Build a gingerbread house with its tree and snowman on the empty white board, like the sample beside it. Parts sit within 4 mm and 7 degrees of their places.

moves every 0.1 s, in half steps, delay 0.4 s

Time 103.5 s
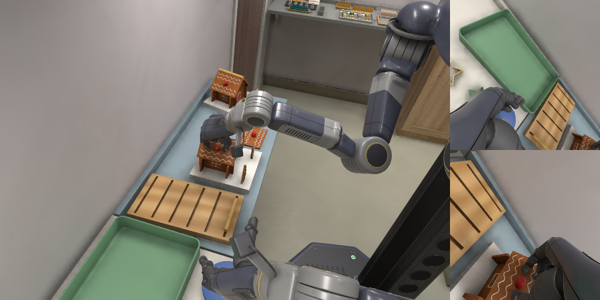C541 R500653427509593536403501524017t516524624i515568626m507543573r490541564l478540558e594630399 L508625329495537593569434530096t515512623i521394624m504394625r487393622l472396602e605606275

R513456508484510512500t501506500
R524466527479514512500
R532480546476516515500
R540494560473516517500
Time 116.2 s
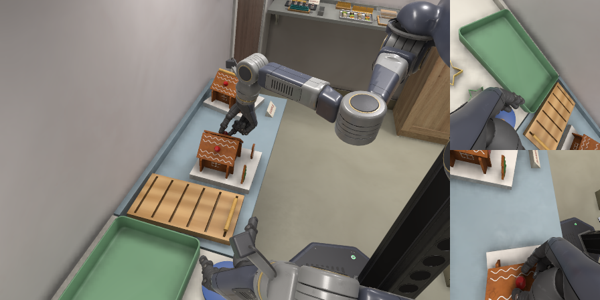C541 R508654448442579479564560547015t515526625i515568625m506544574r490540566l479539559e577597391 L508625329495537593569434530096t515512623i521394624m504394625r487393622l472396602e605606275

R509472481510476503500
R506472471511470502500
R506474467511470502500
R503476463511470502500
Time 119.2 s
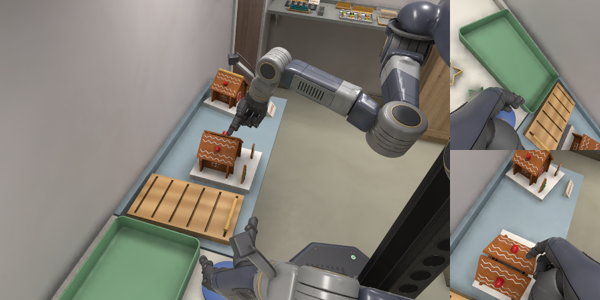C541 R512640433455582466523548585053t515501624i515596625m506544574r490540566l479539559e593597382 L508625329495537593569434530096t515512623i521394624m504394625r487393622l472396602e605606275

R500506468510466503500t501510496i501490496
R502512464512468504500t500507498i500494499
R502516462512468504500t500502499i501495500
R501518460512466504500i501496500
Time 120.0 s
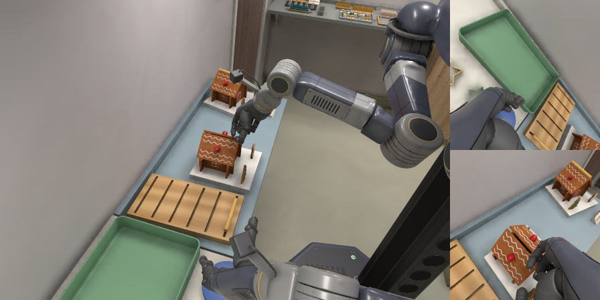C541 R512642420469587462480533592018t517523606i517569607m506544574r490540566l479539559e603603381 L508625329495537593569434530096t515512623i521394624m504394625r487393622l472396602e605606275

R501526457512466504500t500504499i501494498m500500498r500500498l500500499
R501528457512466504500t500501500i500499500m500499500r500500499l500500501
R501528457511466502500t500504499i500497499m500500499r500500498l500500499
R501528457510466503500t500500501i499503502m500500501r500500501l500500501
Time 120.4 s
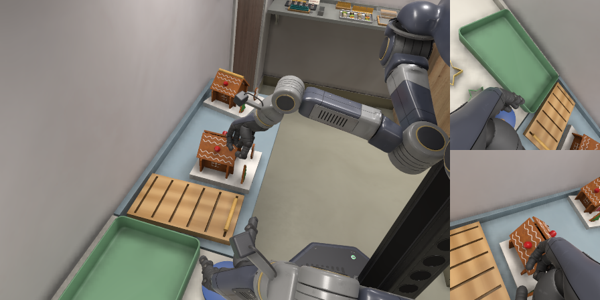C541 R512647410477590463456524587015t517526606i517567607m506544574r490540566l479539559e609607381 L508625329495537593569434530096t515512623i521394624m504394625r487393622l472396602e605606275

R501530460511468505500i500503501
R501530460512468504500e513520508
R501530460512466504500i500501500m500500501e510518507
R502530462512466504500
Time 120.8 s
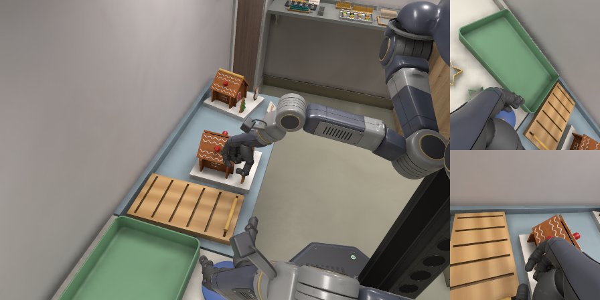C541 R512654401484593467434515574010t517529605i518564606m506543573r490540565l479539559e614613382 L508625329495537593569434530096t515512623i521394624m504394625r487393622l472396602e605606275

R503530466511468502500
R501528470510468503500
R501526474510468503500
R502526482510472503500
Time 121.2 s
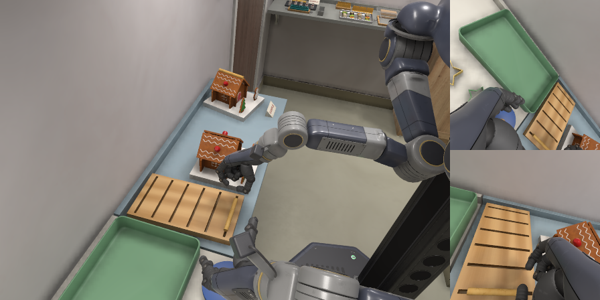C541 R512661391490596472417507556012t517528606i518567608m506543574r490540566l478539560e617619385 L508625329495537593569434530096t515512623i521394624m504394625r487393622l472396602e605606275

R502528489507478503500
R502528496504486502500
R501528502
R501520502e500502503
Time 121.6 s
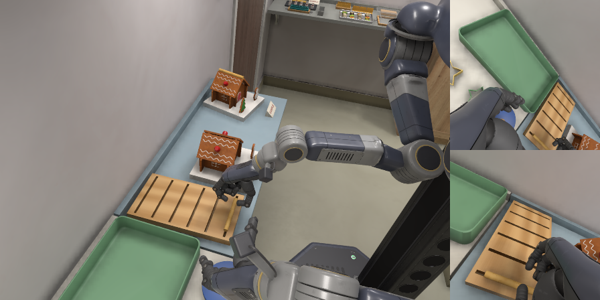C541 R512667385495598479406502534012t517528606i517567608m506543574r490540566l478539560e618624388 L508625329495537593569434530096t515512623i521394624m504394625r487393622l472396602e605606275

R501508502500500500500
R503500500
hold
hold
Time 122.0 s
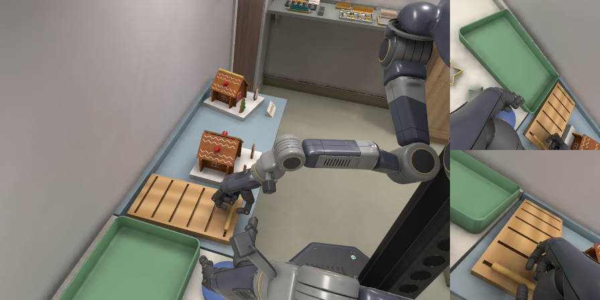C541 R512674384495598481403500526012t517528606i517567608m506543574r490540566l478539560e619628390 L508625329495537593569434530096t515512623i521394624m504394625r487393622l472396602e605606275

R501506502
R501512502
R501514502
R500512500
R500508500501500502500
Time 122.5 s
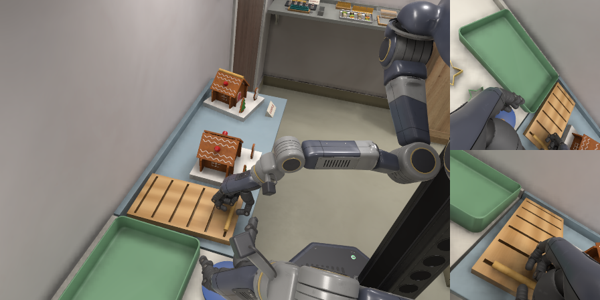C541 R512674384495598481403500526012t517528606i517567608m506543574r490540566l478539560e619627390 L508625329495537593569434530096t515512623i521394624m504394625r487393622l472396602e605606275

hold
hold
Rt500499500
Rt500504500i500496500
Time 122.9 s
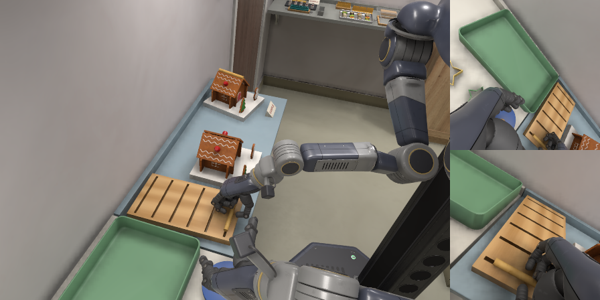C541 R512678384495598481403500526012t517528606i517567608m506543574r490540566l478539560e619629391 L508625329495537593569434530096t515512623i521394624m504394625r487393622l472396602e605606275

Ri500495500
hold
Ri500495500
Rt500502500i501495500
R502500503i501495500
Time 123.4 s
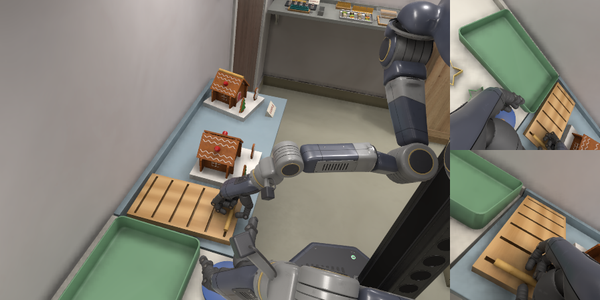C541 R512678384495598482403500526010t517529606i517565608m506543574r490540566l478539560e619629391 L508625329495537593569434530096t515512623i521394624m504394625r487393622l472396602e605606275

Rt500503500i501495500
Rt500503500i500495500
Rt500499500i500499500
Rt500502499i500498498m500500498r500500498l501500498
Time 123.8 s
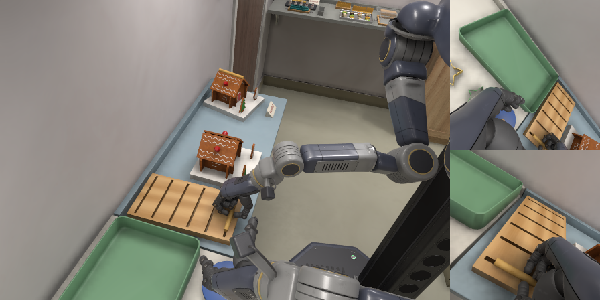C541 R512678384495598482403499526004t517532606i518559608m506543574r490540566l478539560e619629391 L508625329495537593569434530096t515512623i521394624m504394625r487393622l472396602e605606275

R503500500t501503498i501497497m500500497r500500497
R503494500t501504498i501496498m500500497r500500497l501500497
R503488500t500503499m500500497r500500497
R501482502m500500497r500500497l500500498
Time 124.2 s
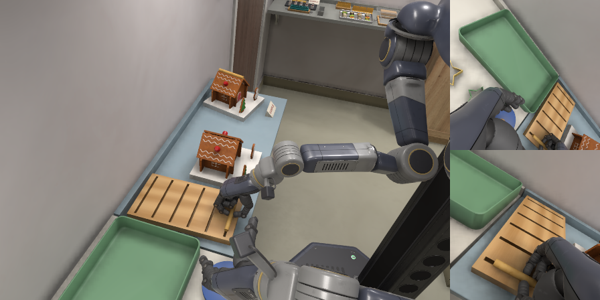C541 R512678384495598482403499526002t517533606i519557608m506543574r490540566l478539560e619629391 L508625329495537593569434530096t515512623i521394624m504394625r487393622l472396602e605606275

R501480502500502500500m500500497r500500497l500500498
R501480504500506500500m500500497r500500497l500500498
R500482507500512500500
R501484509500518500500m500500497r500501498l500501498
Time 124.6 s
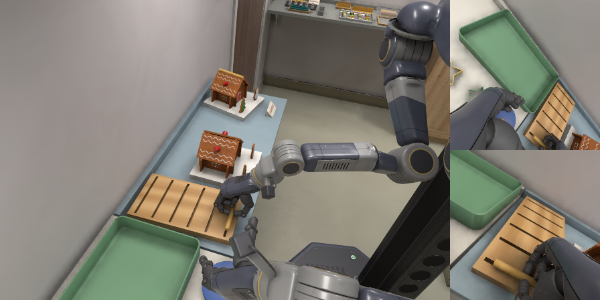C541 R512676384495598482403500526001t518534606i519556608m506544570r490540562l479539556e619629391 L508625329495537593569434530096t515512623i521394624m504394625r487393622l472396602e605606275

R501484512500520500500
R500484517500520500500
R499484523500520500500m500501499r500501499l500501499
R499482526500520500500e496486491
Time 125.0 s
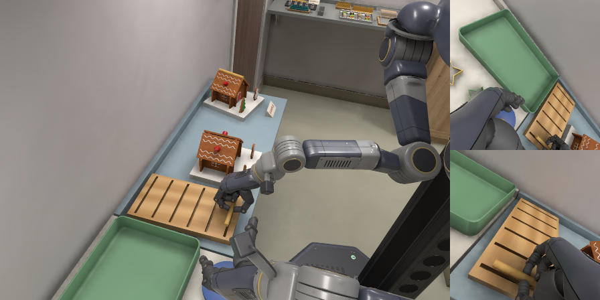C541 R512672385494598482405500532001t517534606i519556608m506544567r490540559l479539554e619627390 L508625329495537593569434530096t515512623i521394624m504394625r487393622l472396602e605606275

R500480527500522500500e493484490
R498478531500526500500e491486491
R497476534500528500500
R496476540500530500500
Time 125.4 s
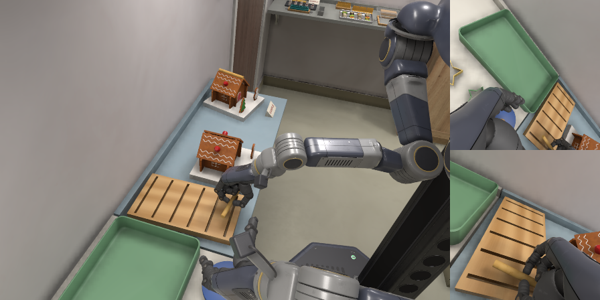C541 R511669388491598484411500546001t517534606i519556608m506544565r490541558l478541552e618625388 L508625329495537593569434530096t515512623i521394624m504394625r487393622l472396602e605606275

R497476544500532500500
R495474548500534500500
R494470551500536500500
R494472553500536500500
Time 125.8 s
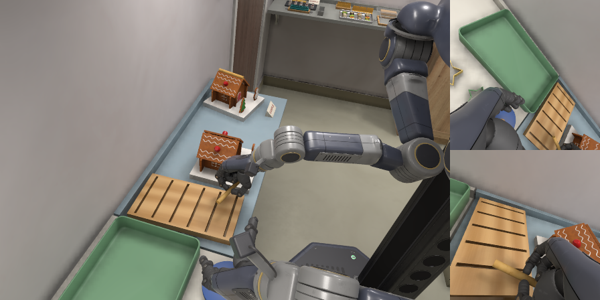C541 R510664395488598485423500563001t517534606i519556608m506544564r490541558l478541552e617622386 L508625329495537593569434530096t515512623i521394624m504394625r487393622l472396602e605606275

R494472553500536500500e468480496
R494474553500536500500e465478496
R494474553500536500500
R494476553500538500500
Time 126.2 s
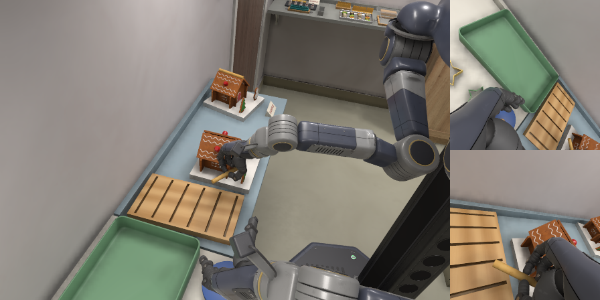C541 R509658406485598489442500582001t517534606i519556608m506545564r490541558l478541552e612619386 L508625329495537593569434530096t515512623i521394624m504394625r487393622l472396602e605606275

R494476553500538500500
R494478553500536500500
R496482550500536500500
R495484545500536500500e460480509
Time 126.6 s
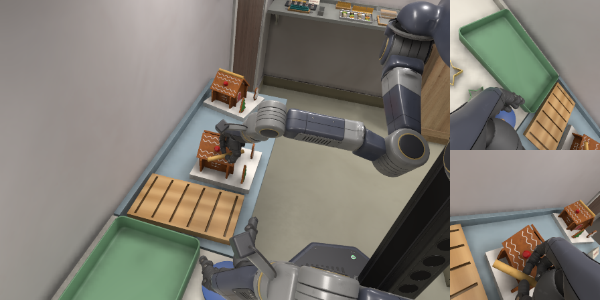C541 R507653418482598494467500595001t517534606i519556608m506545564r490541558l478541552e604615385 L508625329495537593569434530096t515512623i521394624m504394625r487393622l472396602e605606275

R496488540500534500500e458480510
R497492534500530500500e462484512
R498494528500528500500
R498498521500526500500
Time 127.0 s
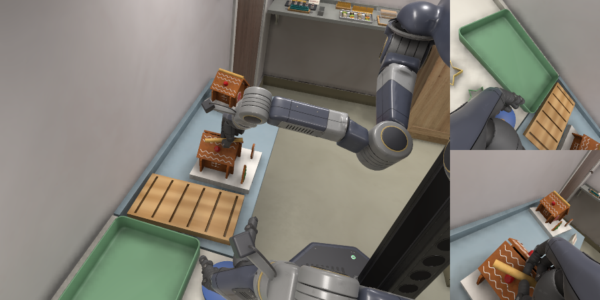C541 R505648429481598499496500600001t517534606i519556608m506545564r490541558l478541552e594612387 L508625329495537593569434530096t515512623i521394624m504394625r487393622l472396602e605606275

R499502516500522500500
R501508509500516500500
R502510503500510500500
R502506503
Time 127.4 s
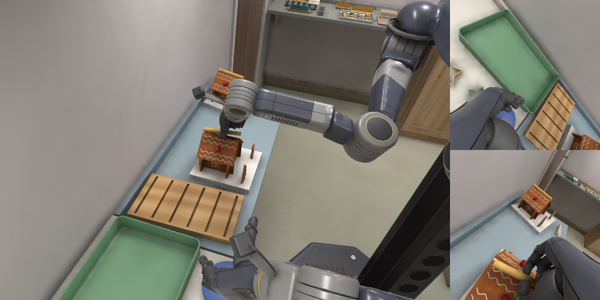C541 R504647436481598504519500598001t517534606i519556608m506545564r490541558l478541552e586608389 L508625329495537593569434530096t515512623i521394624m504394625r487393622l472396602e605606275

hold
hold
R503500500
hold
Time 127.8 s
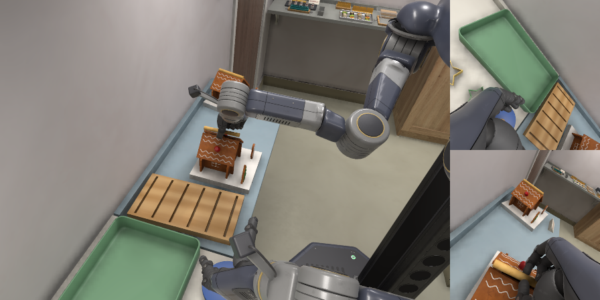C541 R504649437482598506529500596001t517534606i519556608m506545564r490541558l478541552e582608392 L508625329495537593569434530096t515512623i521394624m504394625r487393622l472396602e605606275

hold
R501502502503502500500
R502506503504504499500
R502508503506504498500
R502508503506504498500
R501508502503504498500
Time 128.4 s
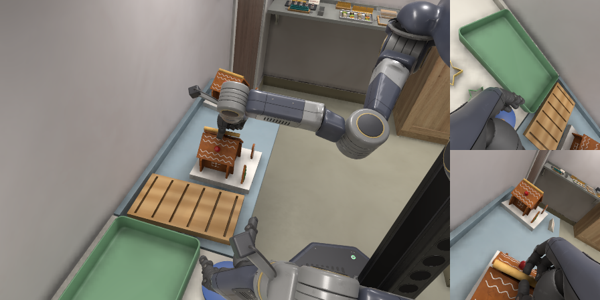C541 R504649437482598506529500596001t517534606i519556608m506545564r490541558l478541552e582608392 L508625329495537593569434530096t515512623i521394624m504394625r487393622l472396602e605606275

R502506503
hold
hold
Rt501501499i500498499
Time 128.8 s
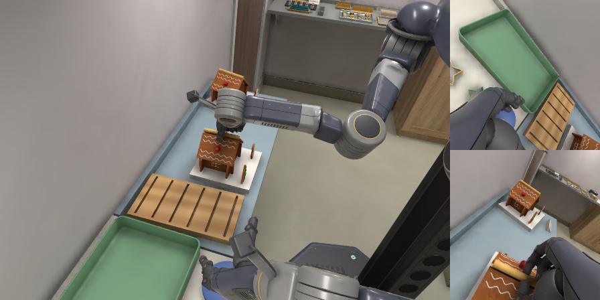C541 R504651438483598511532495594001t517534606i519556608m506545564r490541558l478541552e581609393 L508625329495537593569434530096t515512623i521394624m504394625r487393622l472396602e605606275

Rt500500501i500499500
Rt500498500i500501500
Rt500496502i500503500
R501502502t500495501i500504499
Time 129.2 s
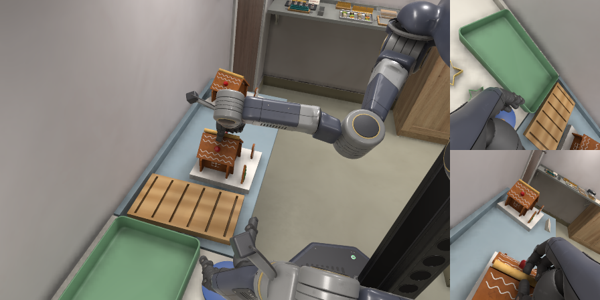C541 R504651438484598511533495594001t517535606i519556608m506545564r490541558l478541552e581609393 L508625329495537593569434530096t515512623i521394624m504394625r487393622l472396602e605606275

Rt499493502i499507500m500499502r500500502l500500502
Rt499493502m500499505r500498503l500500503
Rt500498500i499503500m500500506r500499506l500500503
Rt500501500m500500506l501498504
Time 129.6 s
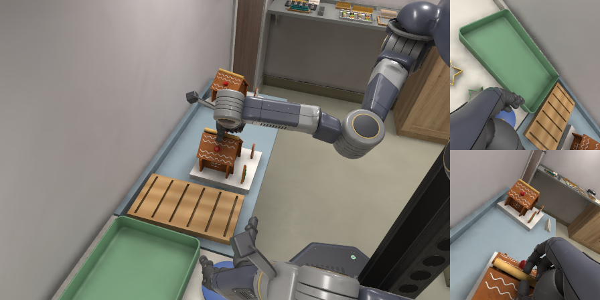C541 R504651438484598511533495594004t518533605i519559608m506545564r490541558l478541552e581610393 L508625329495537593569434530096t515512623i521394624m504394625r487393622l472396602e605606275

Rm500500505
Rt500501500r500500502l501499503
Rr500500502l500500502
hold
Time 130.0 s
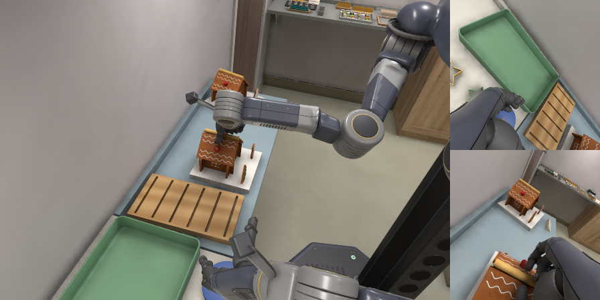C541 R504652438484598511533495594012t517527607i518565608m506544570r490540562l478541555e581610393 L508625329495537593568434530096t515512623i521394624m504394625r487393622l472396602e605606275

R503492500t499492500i499509500
R504482502t498487503i497517505
R508468504500496503500t498485509i498518510
R519458506498490504500t498488508e522486479
R541452513495484506500t498493505
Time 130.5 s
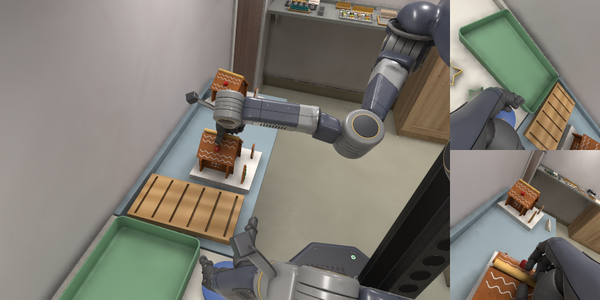C541 R504651438484598511533495594011t517528607i518565608m506543574r490540566l479539559e581610393 L508625329495537593569434530096t515512623i521394624m504394625r487393622l472396602e605606275

R570452519494478509500t499496502i500501501
R588454523495476511500
R595458526495476511500t501499501e586512473
R597466529494476509500e584504477
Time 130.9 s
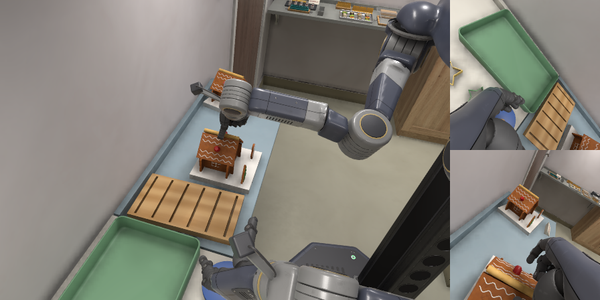C541 R506644438481598509528497596038t515511615i515585617m506544574r490540566l479539559e583608391 L508625329495537593568434530096t515512623i521394624m504394625r487393622l472396602e605606275

R598472531494476509500
R594478529495478511500
R585488526494478509500
R563498519493480507500
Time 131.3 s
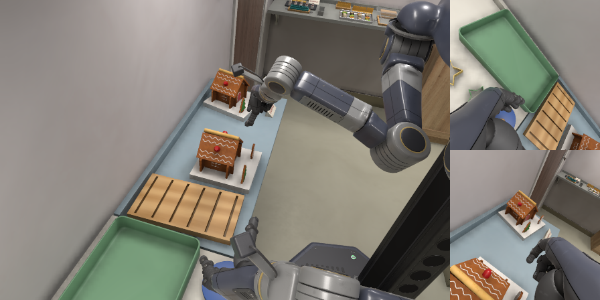C541 R525634443473596500509503600041t515509617i515585618m506544574r490540566l479539559e601610384 L508625329495537593569434530096t515512623i521394624m504394625r487393622l472396602e605606275

R534504513496486505500e533504501
R513508505500494503500e518500502
R504504502e507502500
hold
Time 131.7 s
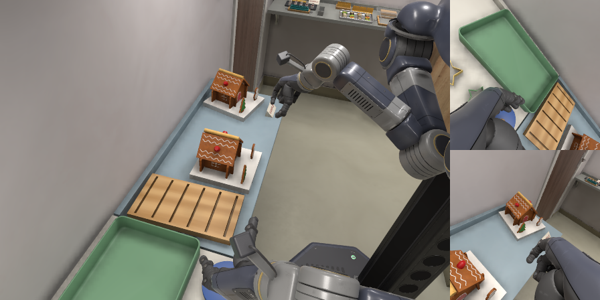C541 R544630448466594490491508599041t515509617i515585618m506544574r490540566l479539559e619613382 L508625329495537593569434530096t515512623i521394624m504394625r487393622l472396602e605606275

hold
hold
hold
hold
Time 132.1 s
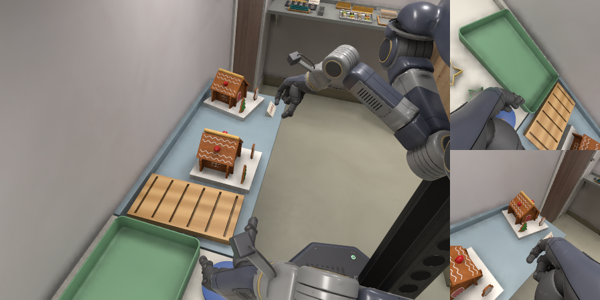C541 R546631448465593487486508599041t515509617i515585618m506544574r490540566l479539559e624613382 L508625329495537593568434530096t515512623i521394624m504394625r487393622l472396602e605606275

hold
hold
hold
hold
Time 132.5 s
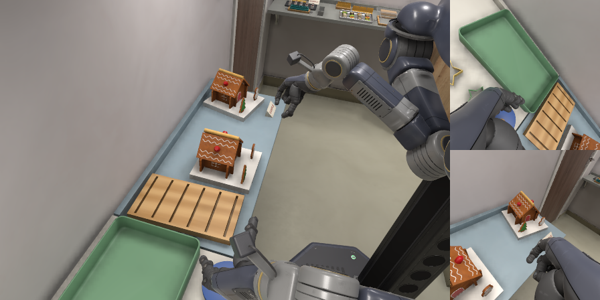C541 R546631448465593487487508599041t515509617i515585618m506544574r490540566l479539559e623613382 L508625329495537593569434530096t515512623i521394624m504394625r487393622l472396602e605606275

hold
hold
hold
hold
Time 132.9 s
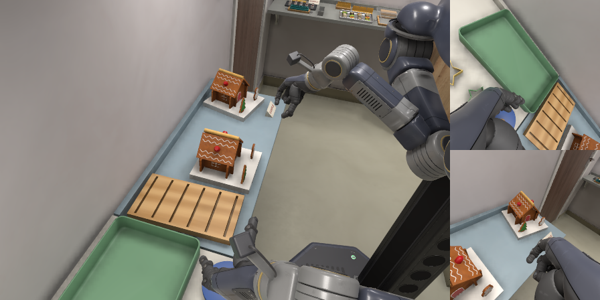C541 R546631448465593488487508599041t515509617i515585618m506544574r490540566l479539559e623613382 L508625329495537593569434530096t515512623i521394624m504394625r487393622l472396602e605606275

done
